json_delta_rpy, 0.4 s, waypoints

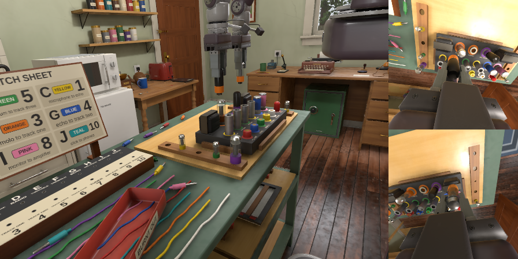R 497 -210 240, 0 -1 -100, 0 -100 1, 30. L 459 42 251, 1 -1 -100, 0 -100 1, 30. Base. Camera 48 767 372, 55 -75 -36, -82 -57 -6

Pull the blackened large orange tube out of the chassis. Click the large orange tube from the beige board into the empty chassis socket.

{"right": {"position": {"x": -21.0, "y": 115.8, "z": 4.5}, "rotation": {"roll": 0.3, "pitch": 0.2, "yaw": 0.0}, "grip": 0.22}, "left": {"position": {"x": -15.6, "y": 125.6, "z": -29.2}, "rotation": {"roll": 0.3, "pitch": 0.0, "yaw": 0.0}, "grip": 0.00}}
